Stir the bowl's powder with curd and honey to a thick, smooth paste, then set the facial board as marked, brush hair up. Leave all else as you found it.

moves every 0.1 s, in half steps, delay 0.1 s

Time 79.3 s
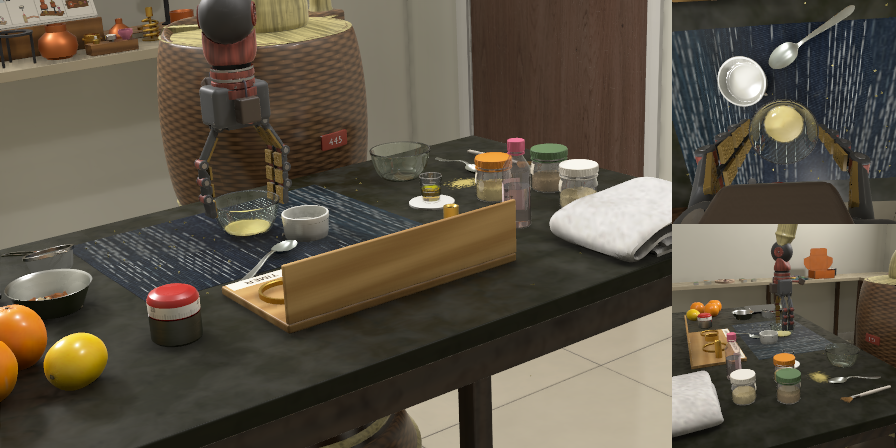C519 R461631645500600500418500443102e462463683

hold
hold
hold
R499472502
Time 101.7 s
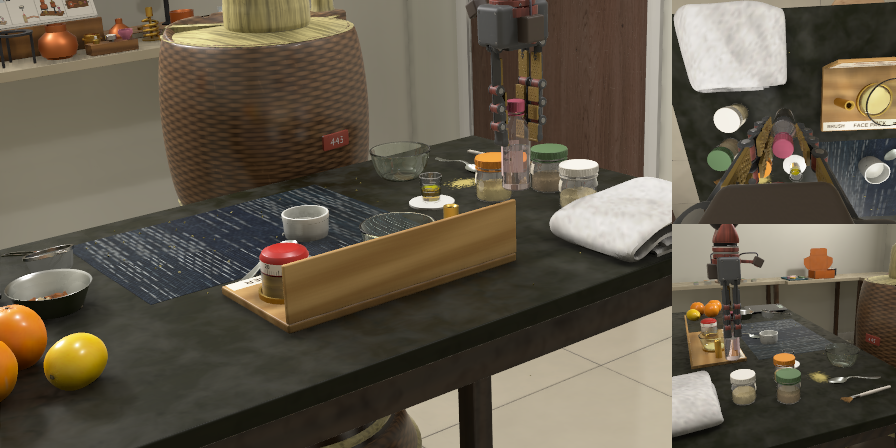C519 R561605636500600500417500444039e513463697

R436470450
R423490440
R419498439
R418498441
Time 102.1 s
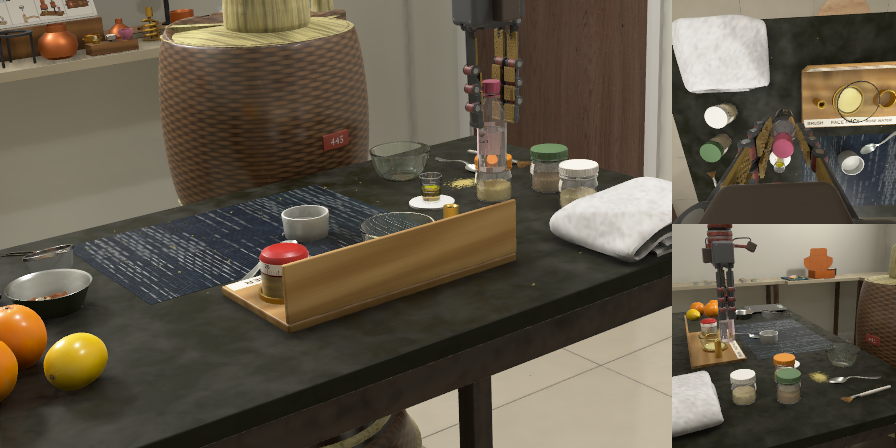C519 R550598627500600501417501444039e506461695

R420498441
R420496441
R420498441
R420498441
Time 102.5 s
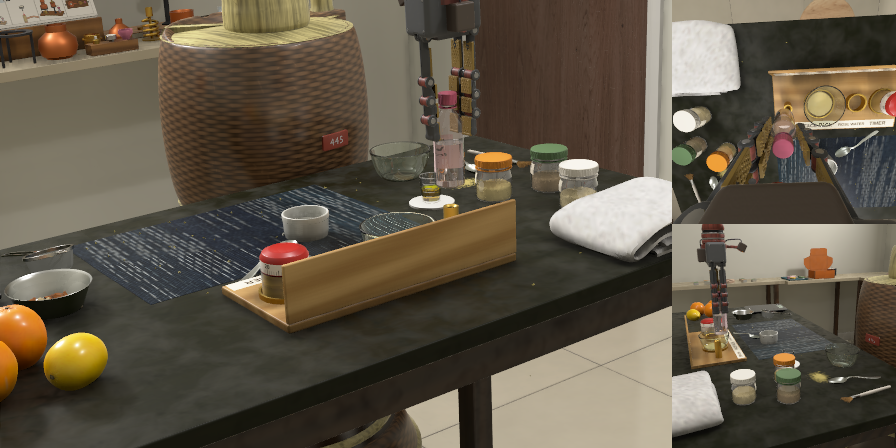C519 R533598614500600501417501444039e498463688

R422498442
R422498442
R422498442
R423496440
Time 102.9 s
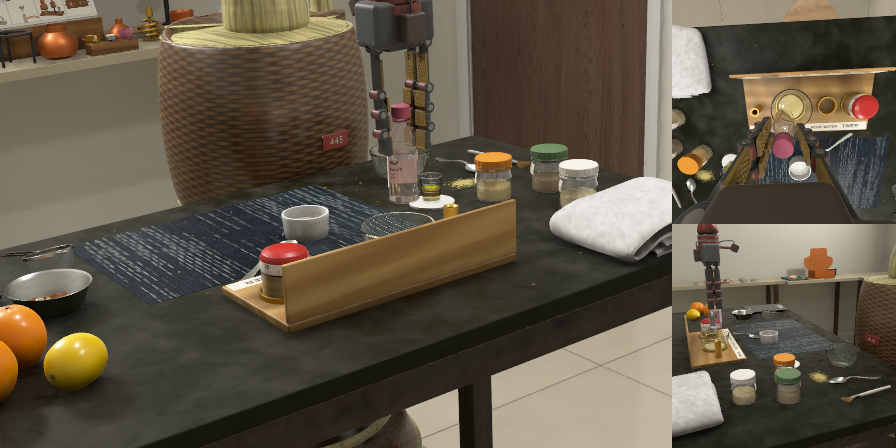C519 R515599599501600501417501444039e488467680

R422498442
R428504448
R440514458
R462530473
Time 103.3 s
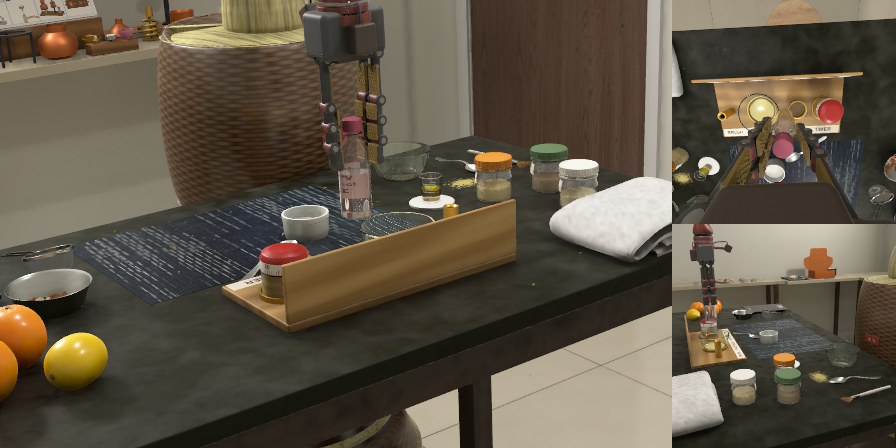C519 R500600588501600501417501444039e481473673

R483544488
R496550499
R499544502
R499524504
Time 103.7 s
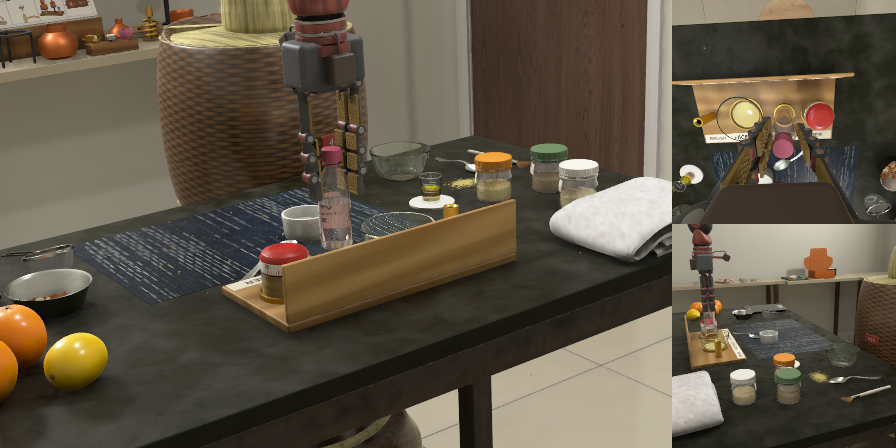C519 R496609584500600501417501444039e480478670

hold
hold
hold
hold
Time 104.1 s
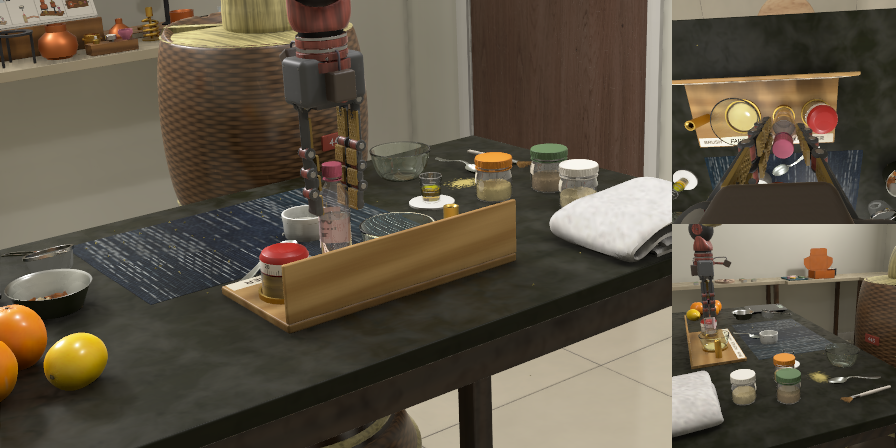C519 R496612584500600500417500444039e480480669

hold
R501496503
hold
R503494503
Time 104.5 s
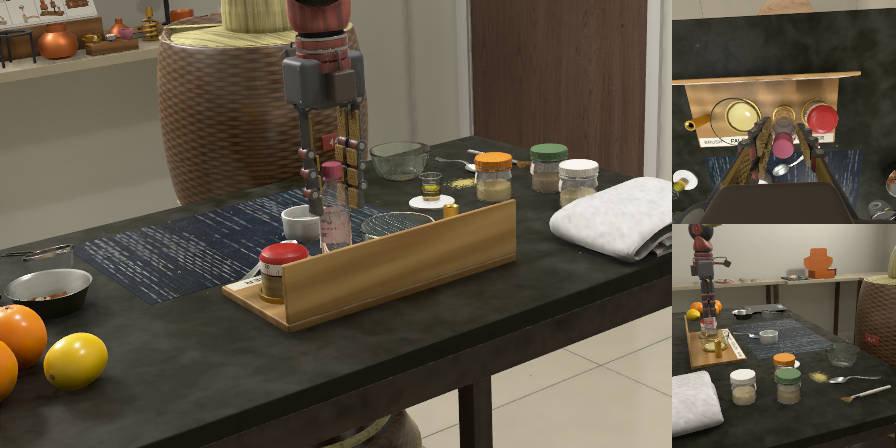C519 R496612584500600501417500444039e480480669

hold
hold
hold
R498502506
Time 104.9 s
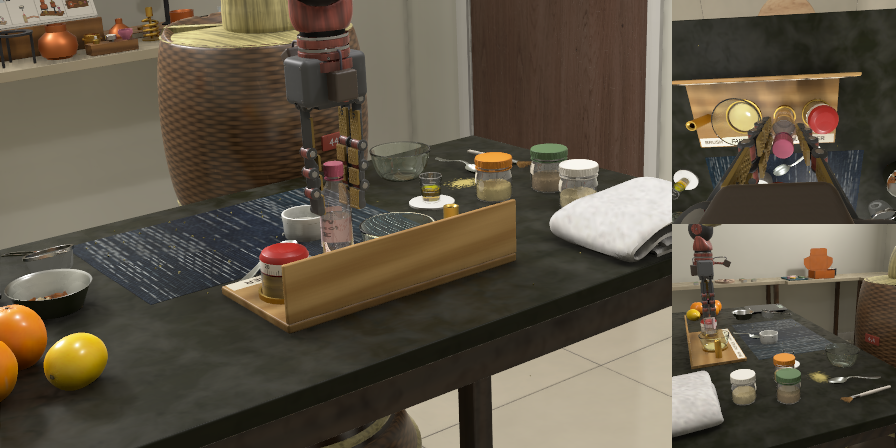C519 R497612584500600501417500444039e481480669

R498508506
R500514506
R501514504
R501514504
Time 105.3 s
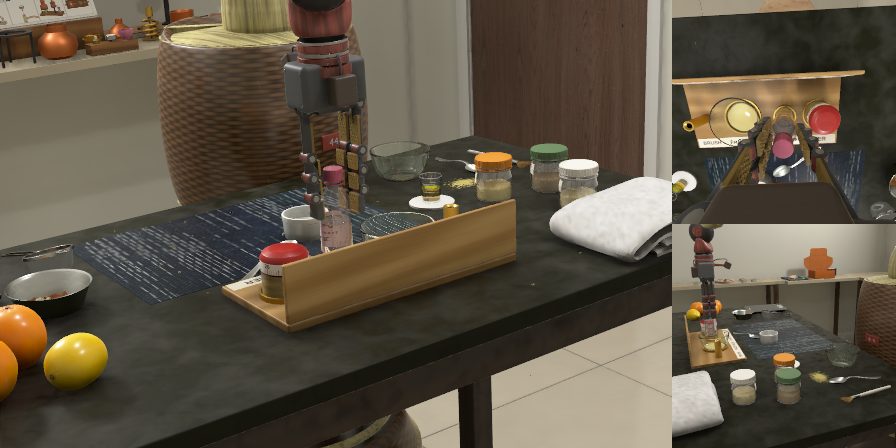C519 R497614585500600501417501444039e481481668

R499514502
R499512502
R499508502
hold
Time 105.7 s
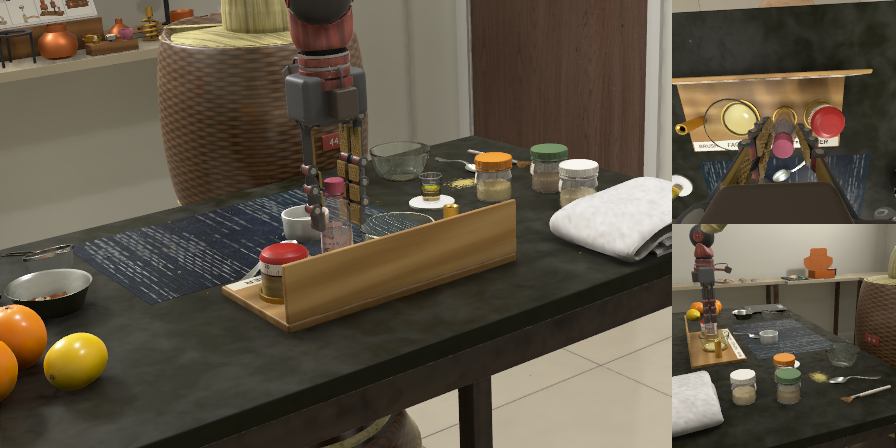C519 R497618585500600501417501444039e481483667

hold
R501498504500500500517
hold
hold
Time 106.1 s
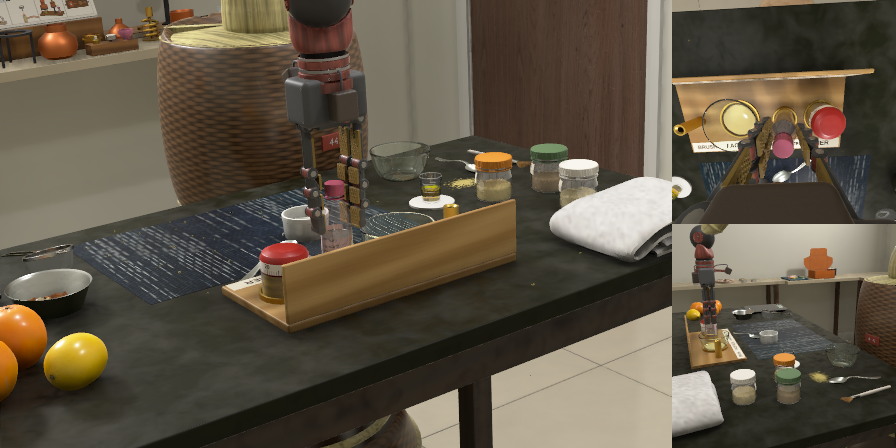C519 R497619585500600500417501444039e481484667

hold
hold
hold
hold
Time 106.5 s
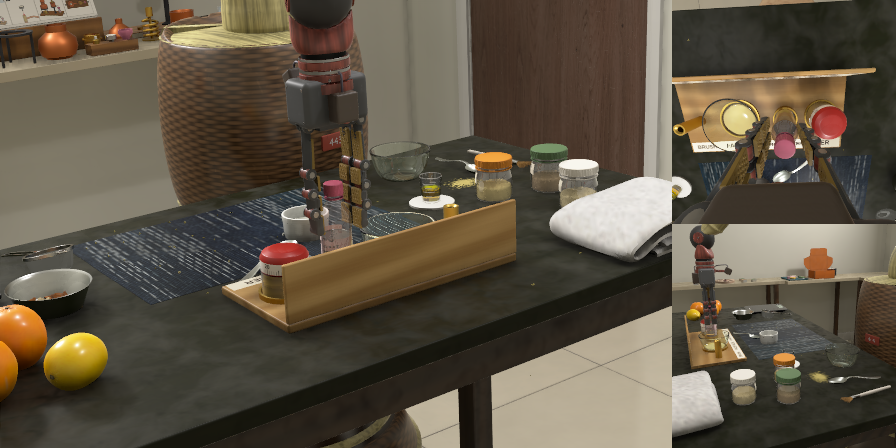C519 R497619585500600501417501444048e481484667

hold
R499490502
R499470502
R501446504498498499500
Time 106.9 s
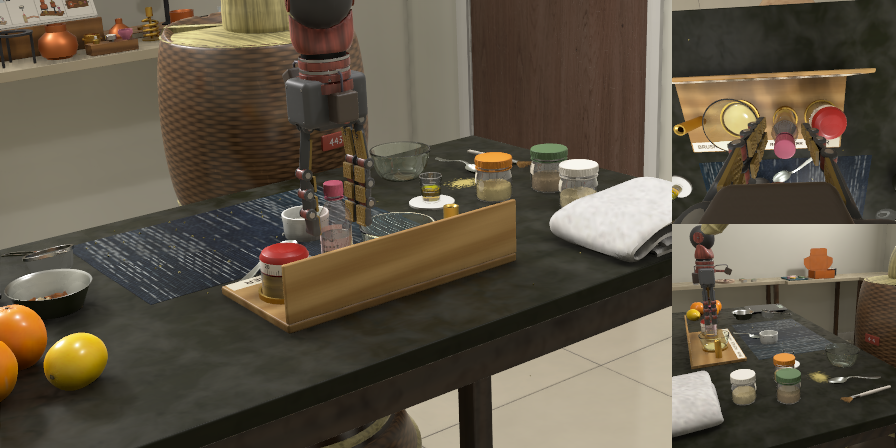C519 R497618585500600501417501444056e481483667

R506424514498490499500
R514420534500480500476
R531440560499462502500
R546468586499444502500
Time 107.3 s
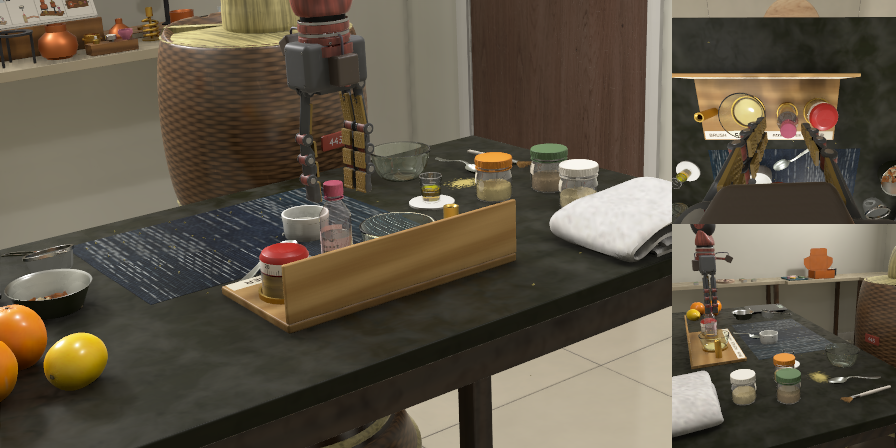C519 R498606588501600500421500438056e481475673

R555490599502434501500
R554496601502432501500
R552498600502432501500
R552498602500432500500
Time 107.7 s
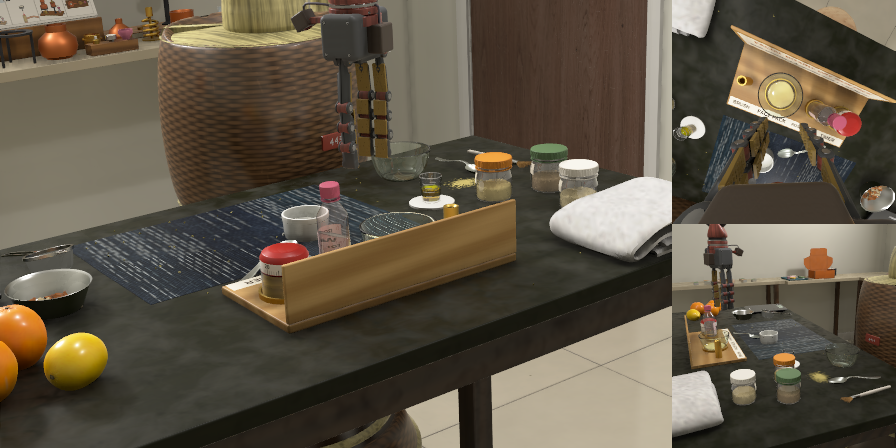C519 R508602606500600499454499411047e486464683

R554498601501432498500
R554500601503432499500
R554500601502434501500
R552500600502434501500
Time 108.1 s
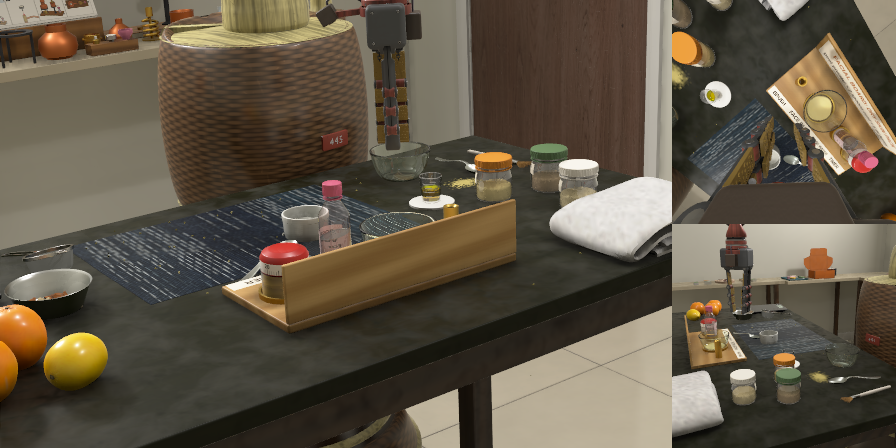C519 R518603626500600499501499400032e491457694

R552502602500432500500
R552504600500432500500
R552504600502432501500
R552504600503434499500
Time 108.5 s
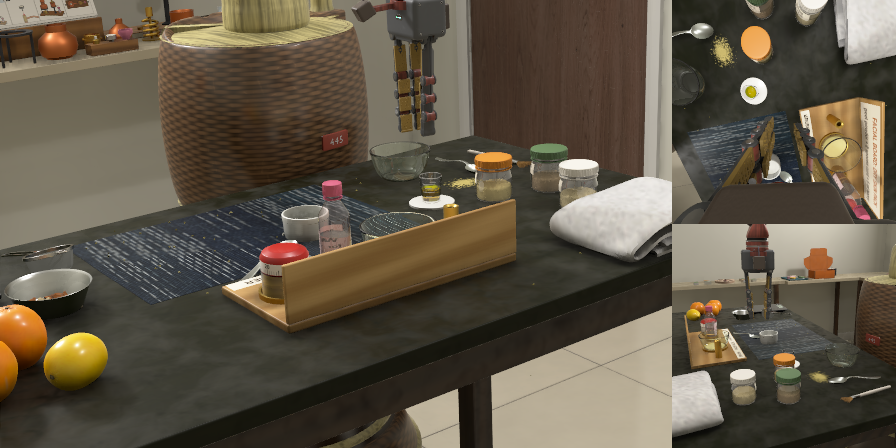C519 R529604647500600499547499412032e496452705

R553506598503434499500
R552510600501434498500
R553510598501432498500
R551512598502432501500
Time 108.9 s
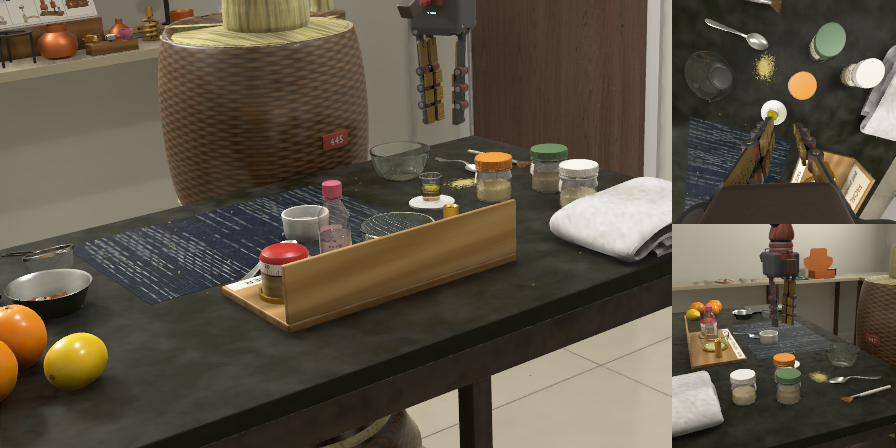C519 R540606667500600499582500443032e502450714

R551512598502434501500
R551514598503434499500
R551512598501434498500
R551512598501432498500
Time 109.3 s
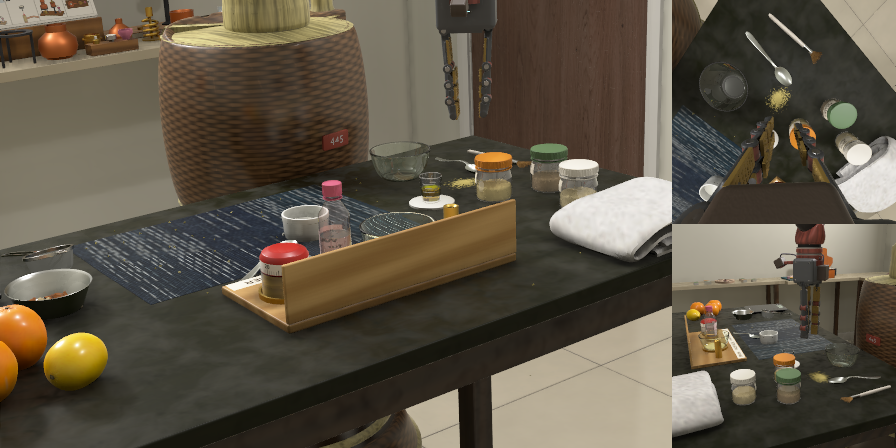C519 R552609690499600499600501494032e511449725

R551512598503432499500
R551514596503434499500
R549522591503438499500
R544530581503446499500
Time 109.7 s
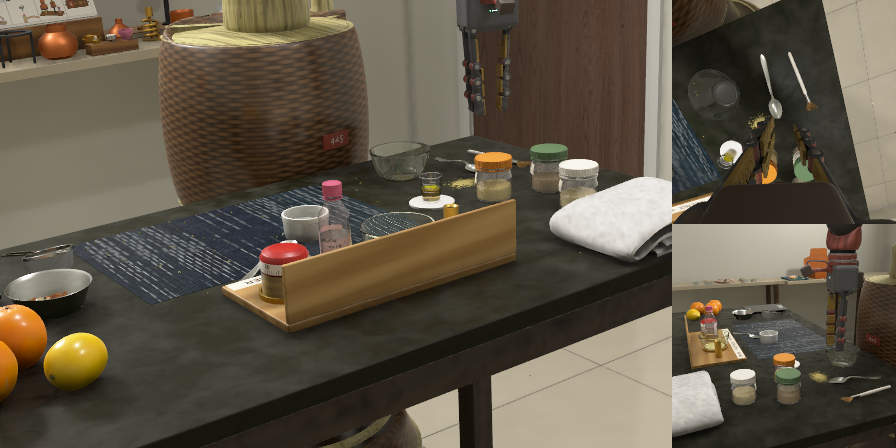C519 R561612707499600499594501535032e517450732

R529544560503460499500
R518552535501474498500
R507556517501488498500
R505550506
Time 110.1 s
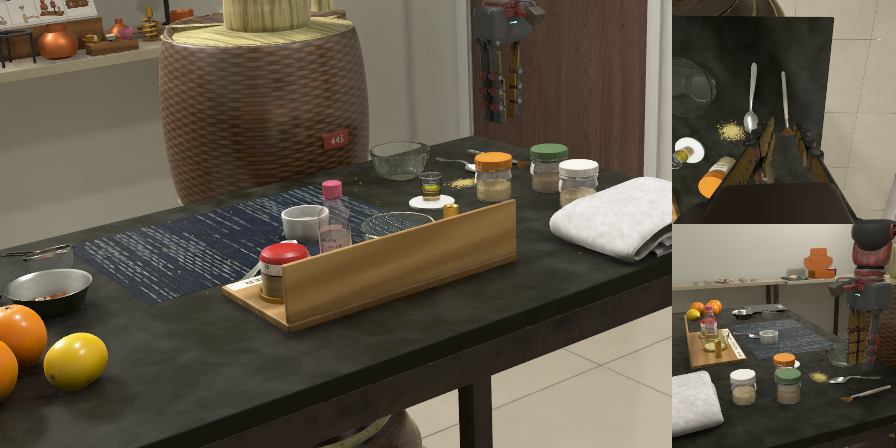C519 R568621720499600499578501562032e526456737

R499530502503500499500
hold
R498496499
hold
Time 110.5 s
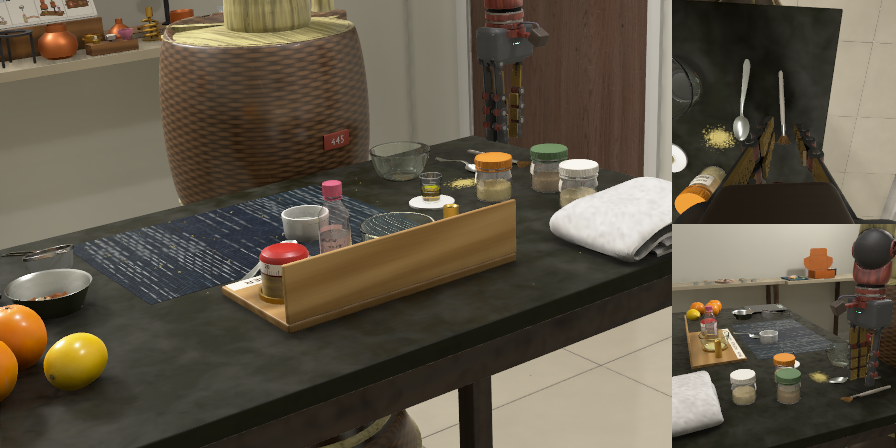C519 R569628721500600500577500564032e531461735

hold
hold
hold
hold
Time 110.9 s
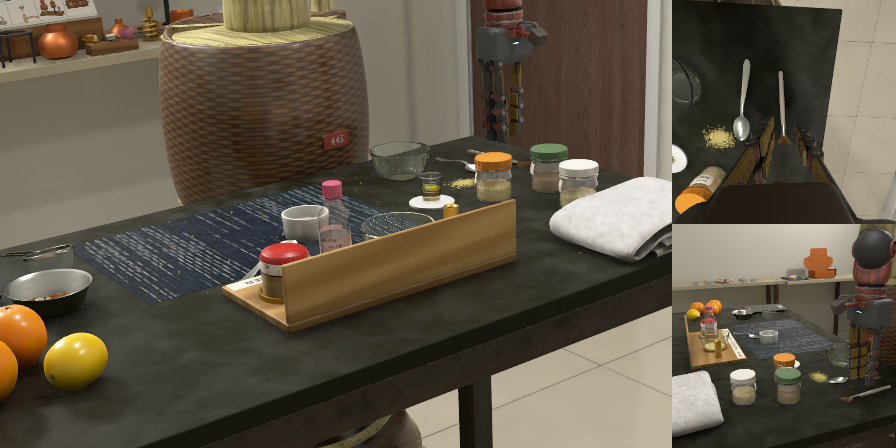C519 R569628721500600500577500563032e531461735

R494496498
hold
hold
R498498499
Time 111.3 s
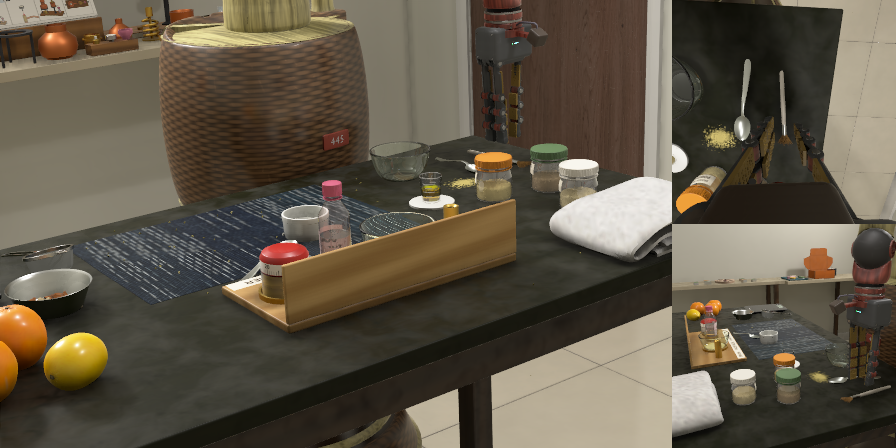C519 R568628721500600500577500563032e530461735

hold
R498500499
R499516496
R503536490
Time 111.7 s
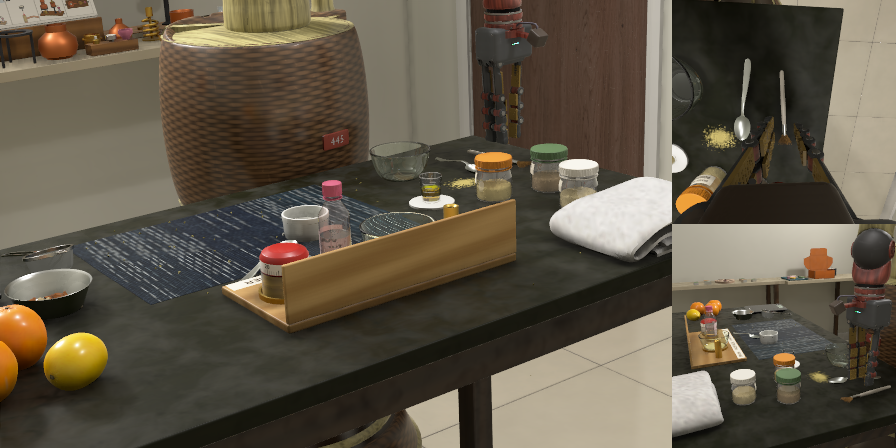C519 R568628721500600500577500563032e531462735

R503544490498498499500
R501536496
R497526501
R496518501
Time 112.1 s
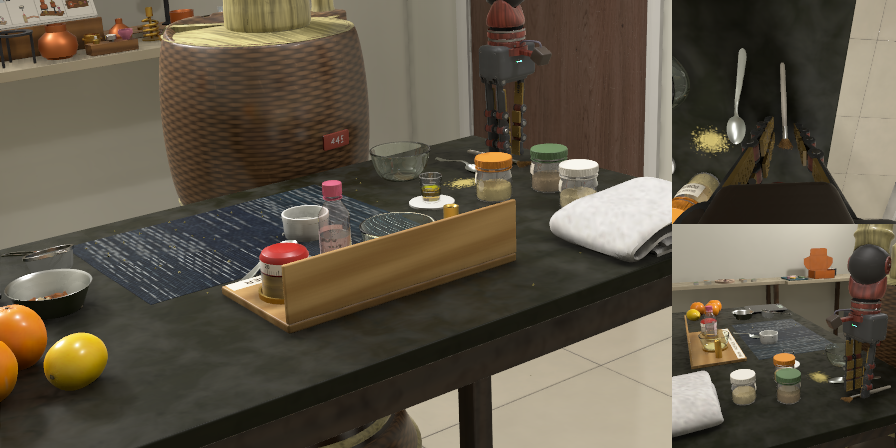C519 R569636719500600500577500564032e536468733

hold
R498502499500500500490
R498504499500500500468
hold
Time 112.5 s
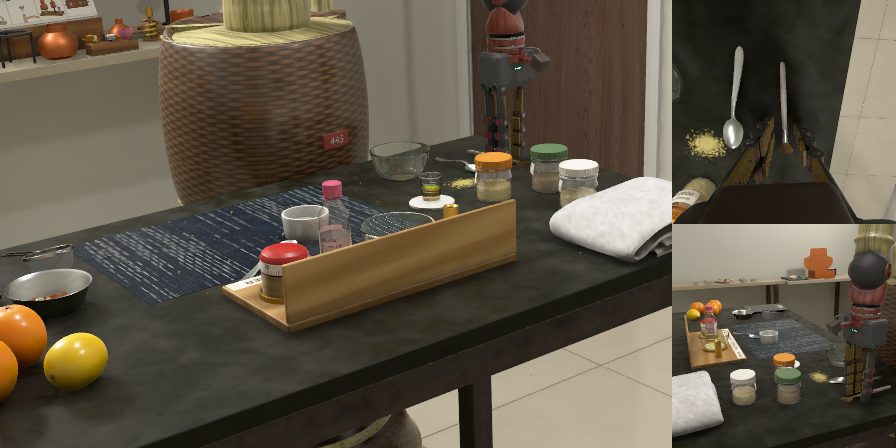C519 R569638719500600500577501564032e537470732

hold
hold
hold
hold
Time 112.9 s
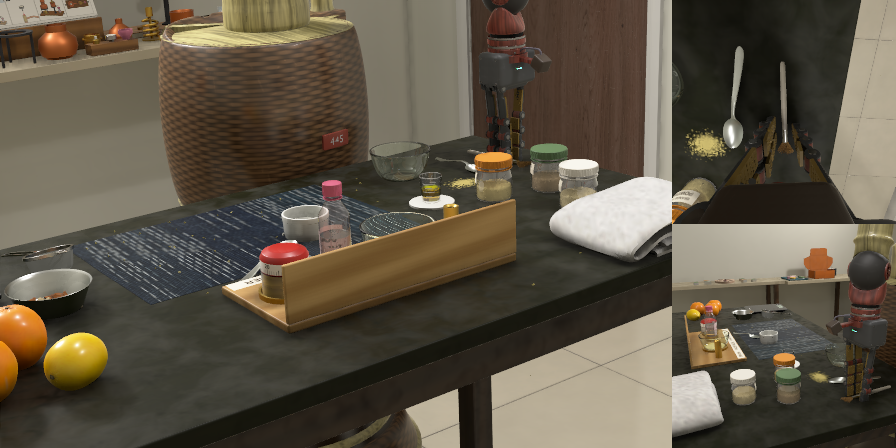C519 R569639719499600500577501564022e537470732

hold
hold
hold
hold
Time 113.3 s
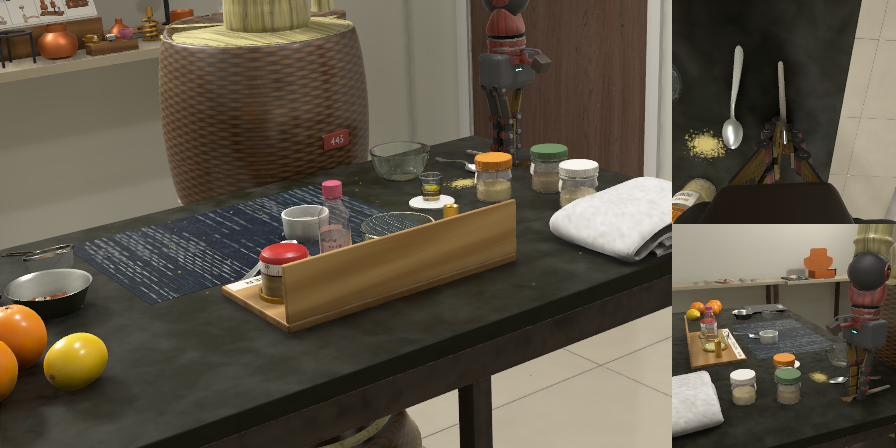C519 R569639719500600500577501564008e537470732

hold
R496474499
R495448496496502501500
R495426488487504508500
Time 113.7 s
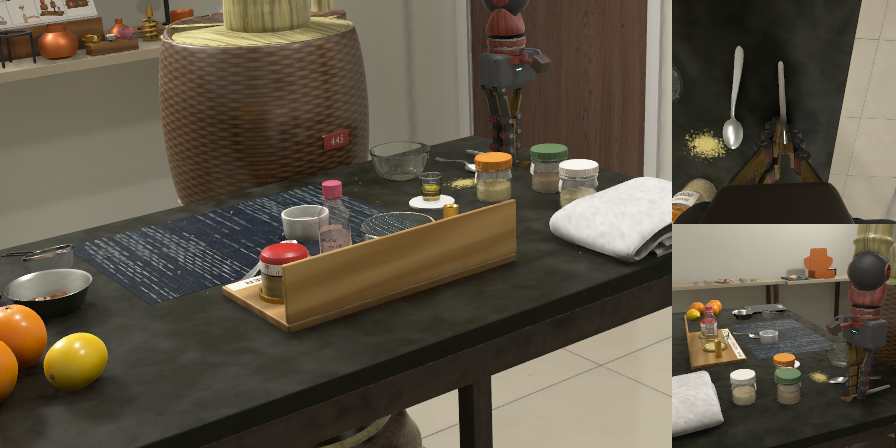C519 R569636719500600499577501564007e534467733

R490422478478506516500
R491422468471508520500
R488422458469510519500
R485426443464514514500
